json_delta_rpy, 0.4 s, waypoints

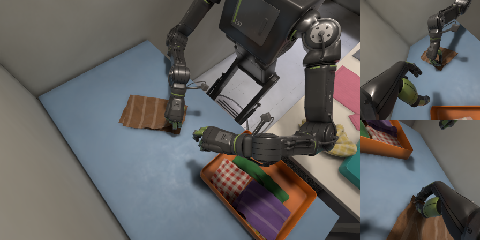R 462 32 43, 2 1 -100, 75 66 3, 0, tips 16 45 122, 24 57 125, 6 57 124, -10 43 56, -22 42 51. L 487 216 201, 4 -13 -99, -34 93 -14, 63, tips 15 -8 124, 23 -86 125, 7 -86 125, -10 -40 66, -21 -39 60. Base. Camera 745 315 830, -34 -32 -88, -76 65 5

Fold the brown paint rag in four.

{"right": {"position": {"x": 2.8, "y": 9.0, "z": -14.0}, "rotation": {"roll": 0.0, "pitch": -0.1, "yaw": 0.0}, "thumb": {"thumb_x": 1.9, "thumb_y": 13.3, "thumb_z": -6.2}, "index": {"index_x": -2.7, "index_y": -8.9, "index_z": -3.1}, "middle": {"middle_x": -0.9, "middle_y": -6.6, "middle_z": -3.4}, "ring": {"ring_x": -0.1, "ring_y": 0.3, "ring_z": -0.2}, "little": {"little_x": 0.4, "little_y": 0.0, "little_z": 0.0}}, "left": {"position": {"x": 0.0, "y": -0.2, "z": 0.0}, "thumb": {"thumb_x": 0.1, "thumb_y": 0.2, "thumb_z": 0.0}, "index": {"index_x": 0.0, "index_y": -0.2, "index_z": 0.0}, "middle": {"middle_x": 0.0, "middle_y": -0.2, "middle_z": 0.0}, "ring": {"ring_x": -0.1, "ring_y": 0.2, "ring_z": 0.5}, "little": {"little_x": 0.6, "little_y": 0.0, "little_z": -0.5}}}
